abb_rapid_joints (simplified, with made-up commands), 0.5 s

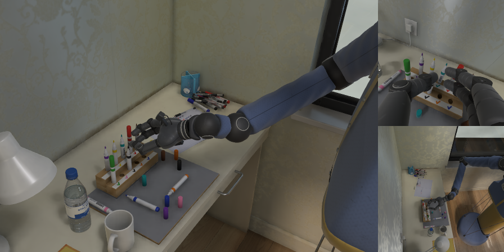R joints 28 47 -69 115 29 -51 123, 781 -167 170, 88 11 -45, 22 -96 19, 13, tips 0 -18 177, 15 17 178, -15 17 178. Torso joints 863. Base. Camera 151 670 922, 39 -74 -56, -88 -48 3
MoveAbsJ [27.6,46.6,-69.4,115.2,29.4,-51.4,123.5], v10, fine, tool0;
g_MoveTo 12.6;
Set_thumb [0.0,-17.9,176.7];
Set_index [15.2,17.4,177.9];
Set_middle [-15.2,16.9,178.5];
Set_torso [863.3];
Set_base [0.0,0.0,0.0];

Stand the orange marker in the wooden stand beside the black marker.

MoveAbsJ [32.1,52.3,-64.8,117.9,-14.3,-50.9,145.3], v100, fine, tool0;
g_MoveTo 12.2;
Set_middle [-15.2,17.6,178.5];
Set_base [0.0,-0.1,0.0];
